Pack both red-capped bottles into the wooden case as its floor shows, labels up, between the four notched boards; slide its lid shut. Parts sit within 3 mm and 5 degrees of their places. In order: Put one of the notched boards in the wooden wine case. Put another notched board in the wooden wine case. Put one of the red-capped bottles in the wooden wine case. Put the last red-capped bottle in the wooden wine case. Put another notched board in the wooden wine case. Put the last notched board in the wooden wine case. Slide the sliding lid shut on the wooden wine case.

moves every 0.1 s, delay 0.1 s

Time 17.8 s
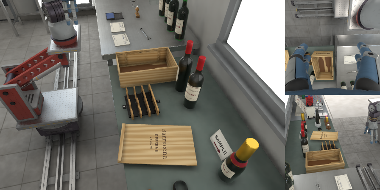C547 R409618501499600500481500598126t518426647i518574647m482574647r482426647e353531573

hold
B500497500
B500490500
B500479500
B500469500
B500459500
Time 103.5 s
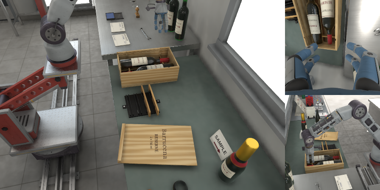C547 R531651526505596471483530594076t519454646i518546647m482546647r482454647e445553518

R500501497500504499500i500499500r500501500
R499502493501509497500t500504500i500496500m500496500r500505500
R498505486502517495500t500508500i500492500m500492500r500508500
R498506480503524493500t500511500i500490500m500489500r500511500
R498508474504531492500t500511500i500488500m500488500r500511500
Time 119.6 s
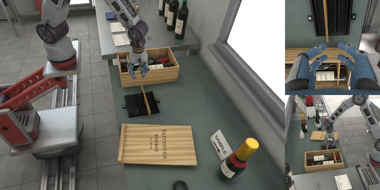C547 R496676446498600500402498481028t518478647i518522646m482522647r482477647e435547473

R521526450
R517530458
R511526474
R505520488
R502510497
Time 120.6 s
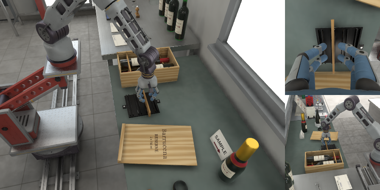C547 R506691421499600499402499480028t518478647i518522646m482522647r482477647e448563457

R498508500500500499500t500505500
R498515500t500505500i500496500m500494500r500505500
R499518500t500505500i500496500m500494500r500505500
R500516500t500505500i500496500m500494500r500505500
R499511500t500505500i500496500m500494500r500505500
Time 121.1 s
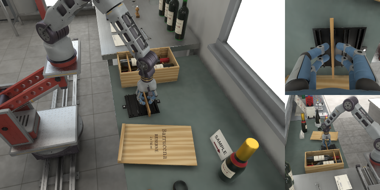C547 R505698421500600499402500480016t518485647i518517646m482514647r482484647e449566455

R500506500t500505500i500496500m500494500r500505500
Rt500505500i500496500m500494500r500505500
Rt500501500i500496501m500499500r500505500
Rt500499499i500496500m500499499r500501499
Ri500495500r500500499
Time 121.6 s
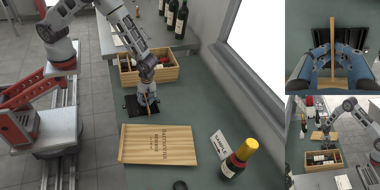C547 R505700421500600499402500480006t518489647i518512647m482510648r482489647e451567455

Rt500507497i500491496m500488495r500510496
Rt500522490i500474485m500470483r500530484
R500499500t500533481i500461471m500457469r500544469
R500493500t500534477i500456465m500454462r500547462
R500485501500499500500r500546463
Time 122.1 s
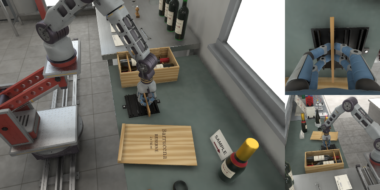C547 R505699421500600499402500480001t518492646i518509646m482509647r482491646e451567455

R503473503500496500500i500456465m500453462r500545464
R507467507500491500500t500532478i500456464
R515469516500481500500
R523477524500470500500
R527482530501464501500
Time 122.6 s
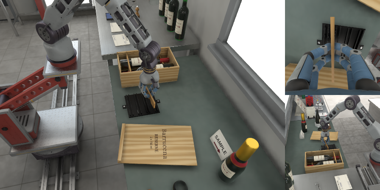C547 R510686426500600499408500461001t518492645i518509646m482508646r482492646e447561460

R527483532501462501500
R525484533500461500500
R523485533500461500500
R521485534500461500500
R520487535501461500500
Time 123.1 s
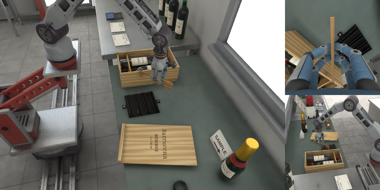C547 R524676444499600499461499408001t518492645i518509646m482508646r482492646e451560471

R518487535501461500500
R516489535501461500500
R514489535500460500500
R512490536500460500500
R510491536501461499500
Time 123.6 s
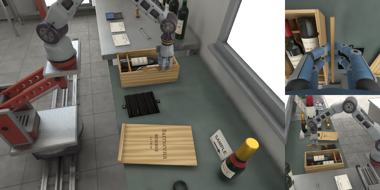C547 R533670463499600500532500405001t518492645i518509646m482508646r482492646e453560481

R508492537501461499500
R506493537500461500500
R505494538500461500500
R503496538501461500500
R501497539501461499500
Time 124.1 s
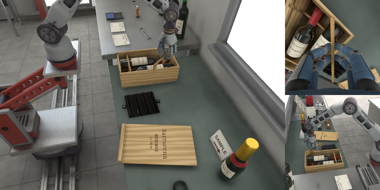C547 R536667481500600500582501443001t518492645i518509646m482508646r482492646e453559488

R499497539500461499500
R497498537500462499500
R496500533500467500500
R496502527501473500500
R497506518501482500500
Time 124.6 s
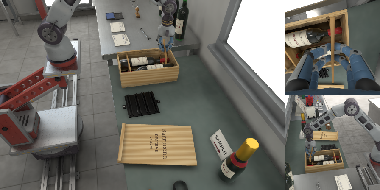C547 R535666500500600500600500505001t518492645i518509646m482508646r482492646e452557497

R498509509500491500500
R499507504500497500500
hold
hold
hold
hold
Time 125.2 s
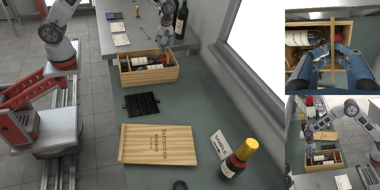C547 R534669503500600501598500517001t518492645i518509646m482508646r482492646e453558500

R501503497500499499500
R502508495499499499500
R502512494499499499500
R502513496
R501512497
R501510499
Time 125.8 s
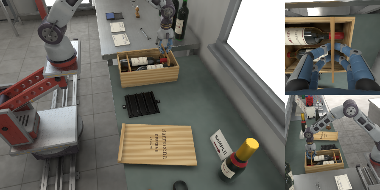C547 R535673501501600500598499519001t518492645i518509646m482508646r482492646e454559499

R500506500
Rt500531479i500455463
hold
hold
R500502500
R500505500
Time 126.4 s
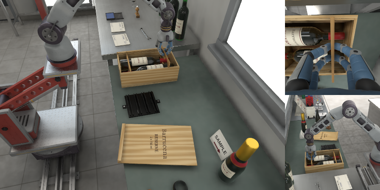C547 R535676501501600500598499519001t518492645i518509646m482508646r482492646e456560499

R500507500
R500507500
hold
hold
hold
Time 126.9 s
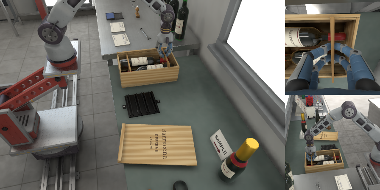C547 R535679501501600500598499519001t518492645i518509646m482508646r482492646e457562499

hold
R500506500
R499512500
R500518500
R500520500
R500519500
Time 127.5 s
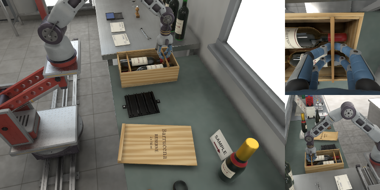C547 R535683501501600500598499519001t518492645i518509646m482508646r482492646e458563499

R500512500
R500506500
hold
hold
hold
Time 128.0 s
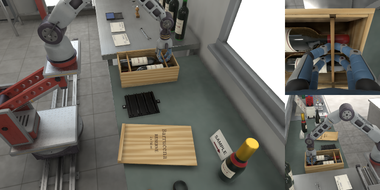C547 R535689501501600500598499519001t518492645i518509646m482508646r482492646e461566499

hold
hold
hold
hold
hold
Rt500530481i500457465m500455465r500543467
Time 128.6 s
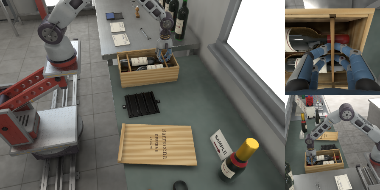C547 R535689501501600501598499519001t518492645i518509646m482508646r482492646e461566499

Rt500515493i500476487m500475487r500524488
R500500500t500499500i500499500m500499500r500501500
Ri500501500m500501500r500499500
R500499500
R500495500t500500499m500500499r500500499
R500489500t500499499i500500499m500500499r500500499
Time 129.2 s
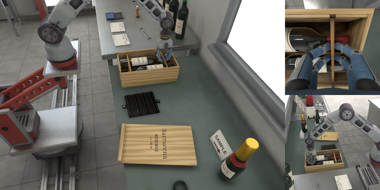C547 R535688501501600500598499519006t518490646i518512647m482511647r482489647e460566499

R500480500t500495499i500504499m500505499r500495499
R500475500t500490500i500509500m500511499r500490500
R500477500t500491501i500510500
R500485500t500495501i500506501m500506500r500494501
R500492500
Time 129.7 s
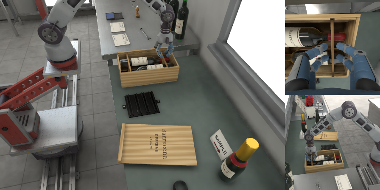C547 R535678501501600500598499519023t518480646i518519646m482520646r482480646e457562499

hold
Ri500499500r500501500
Rr500501500
Rt500497500i500502500m500502500r500498500
R499500499501504500500t500494500i500506500m500505500r500494500
R497500498503509501500t500491500i500509500m500509500r500491500
R494500495505517502500t500489500i500511500m500511500r500489500
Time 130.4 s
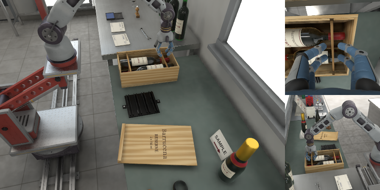C547 R535677501501600501599499515031t518476646i518523647m482523646r482477647e456561499

R489500493507525504500t500489500i500512500m500512500r500488500
R483500491509531505500t500489500i500512500m500512500r500488500
R477500491510534507500t500489500i500512500m500512500r500488500
R470500490510535508500t500490500i500511500m500511500r500489500
R464501490510535510500t500493500
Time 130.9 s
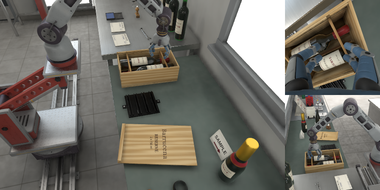C547 R526677497497599516593509466065t518459646i518540647m482540646r482460647e453558493

R458500490509534511500
R453501491509534512500
R446500491508534513500
R442500490508533514500
R442500491507529513500
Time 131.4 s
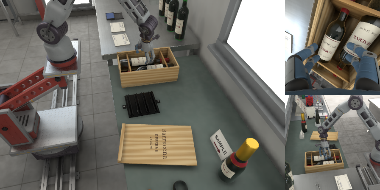C547 R501677493493593535552533421075t518454646i518545647m482546646r482455647e443550485

R448503493506524512500
R461511496504517509500
R475519498502511507500
R487523501501505504500
R495522502
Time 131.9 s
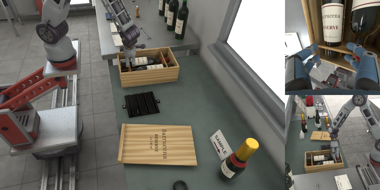C547 R480682491492589545516545412075t518454646i518545647m482544646r482455647e435546479

R499511501
hold
hold
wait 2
R500504502
R499507505
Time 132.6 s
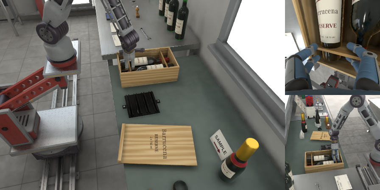C547 R480686492492589545516546413075t518454646i518545647m482546646r482455647e439549478

R499511508500500501500
R498512508
R499515508
R498514508
R499514507
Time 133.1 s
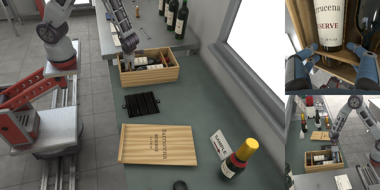C547 R479692495491589545516546413075t518454646i518545647m482546646r482455647e443551479

R498510505
R499506503
R500502501
hold
hold
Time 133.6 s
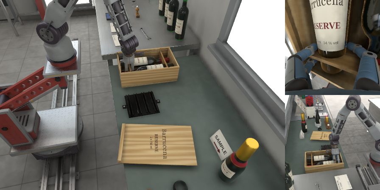C547 R479696498491589545515546413075t518454646i518545647m482546646r482455647e447554479

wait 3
Rt500503500i500497500m500497500r500503500
Rt500505500i500495500m500494500r500505500
Rt500505500
Rt500501500i500495500m500495500r500500499
Rt500511499i500484498m500484498r500516498
Rt500526495i500463491m500463491r500537491
Rt500540488i500447479m500447479r500554479
Rt500540487i500447478m500447478r500555478
Rm500447478r500554478
hold
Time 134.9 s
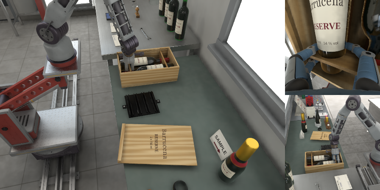C547 R479696498491589545516546413065t518459646i518540646m482540646r482459646e447554479

hold
R500500500498500500500i500447478
R500499500497500499500
R500499500496500499500
hold
R501500499498500499500
hold
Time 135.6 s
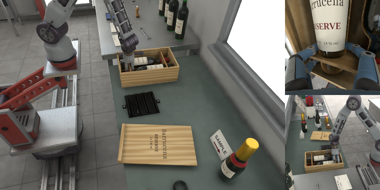C547 R479696498492591542516542411065t518459646i518540646m482540646r482459646e446553481

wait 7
Rt500528493i500460488m500460488r500540488
Rt500508499i500488499m500488499r500512499
Rt500499500i500500501m500500501r500500501
Ri500501500m500501500
R500500500r500501500
Rt500501500i500501500m500501500r500501500
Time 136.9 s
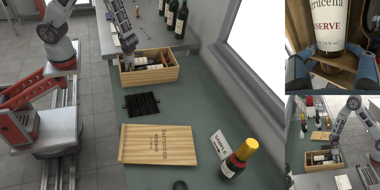C547 R479696497492591541516541410070t518456646i518542647m482542647r482456647e446553481

Rt500498500i500503500m500503500r500498500
Rt500497500i500503500m500503500r500497500
Rt500497500
Rt500499500
R500499499r500500499
R500494497
R501487495
R502478492r500500501
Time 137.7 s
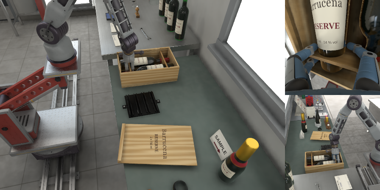C547 R479694497493591541516541410076t518454646i518545647m482545646r482455646e445552481

R502472490r500500501
R501467491
R501467494
R501473497
R501482499
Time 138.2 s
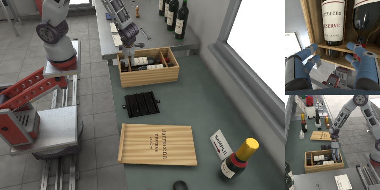C547 R480679493493591540516541410076t518454646i518545647m482545646r482454647e434544482

R500492500
hold
hold
hold
R501500497499497499500t500503501i500498500m500497501r500502500
R502499493498492496500t500506501i500495500m500494501r500505500
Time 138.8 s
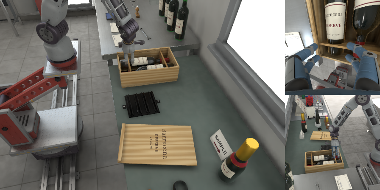C547 R480676493492591541516541410076t518454646i518545647m482545646r482454647e430542482

R503498488496484492500t500509500i500491500m500491500r500508500
R504497483494476490500t500511500i500489500m500489500r500511500
R505496479492470489500t500511500i500488500m500488500r500512500
R506496477491466488500t500511500i500488500m500488500r500512500
R506496476491464488500t500511500i500488500m500488500r500512500
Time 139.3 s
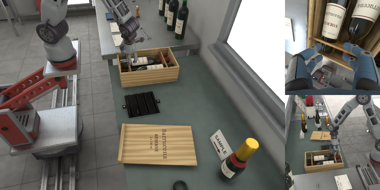C547 R481675485493595531550530419052t518466647i518535647m482534647r482465647e429541482

R506496476491464490500t500505499i500493499m500493499r500507499
R506496476490464492500t500516495i500477492m500477492r500523492
R506496477490464493500t500502500i500498500m500498500r500502500
R505496478490467494500t500505499i500493498m500493498r500507498
R504497480491471496500t500495502i500508503m500508503r500493503
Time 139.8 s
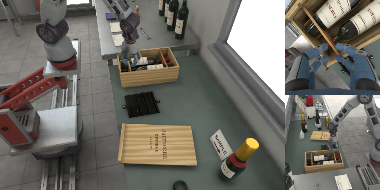C547 R485673472497599511593507465015t518483644i518514643m482514643r482485643e426540483

R503498486493479498500i500505502m500505502
R502499492496486499500i500505502
R501499496t500499501
R501500498499498500500
hold
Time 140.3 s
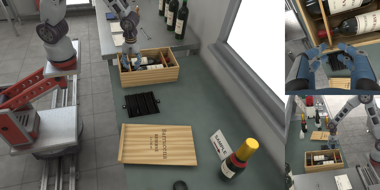C547 R486672465499600501600501498028t518478646i518522646m482521647r482479646e425539483

hold
R503501502499497500500t500498500i500502500m500502500r500498500
R507501505498493500500t500495500i500505500m500506500r500494500
R514501509497487500500t500492500i500509500m500509500r500491500
R520501511496480499500t500490500i500511500m500511500r500489500
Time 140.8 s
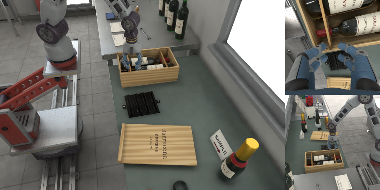C547 R487672466499600499600501503031t518476647i518523646m482523647r482477646e426540484

R527503515494473500500t500489500i500512500m500512500r500488500
R531503518492469501500t500488500i500512500m500512500r500488500
R534503520491467502500t500488500i500512500m500512500r500488500
R533503519491466502500t500490500i500510500m500510500r500490500
R534504519491466503500
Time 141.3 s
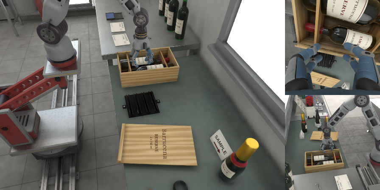C547 R502673473501599487587506549064t518460647i518540647m482540647r482461646e435544490

R534503519491466504500
R534503520491467506500
R533503519490467507500
R534504519490467507500
R534504519490468508500
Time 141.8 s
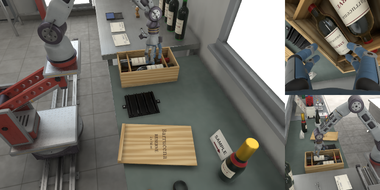C547 R520675482504596472542524588076t518454647i518546647m482546647r482455646e446552498

R532504518490470509500
R529506517491472509500
R522513512494479506500
R514522506496488504500
R507522501498494501500
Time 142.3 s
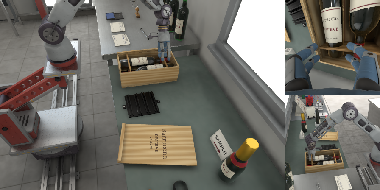C547 R536679491507591460488541590076t518454647i518546647m482546647r482455646e459564507

R502518500499498500500
R500509499
R500504500
hold
hold
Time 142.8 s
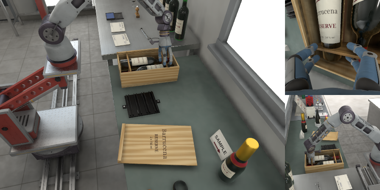C547 R537686491508591459484542589076t518454647i518546647m482546647r482455646e461567508

R500503497
R501507495
R502512493501500501500
R502513493
R501515492
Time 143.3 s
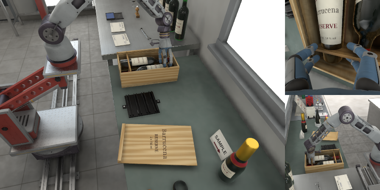C547 R538688489507591459484542590076t518454647i518546647m482546647r482455646e462569507

R501515493
R501514494
R501510495
R501505497
hold
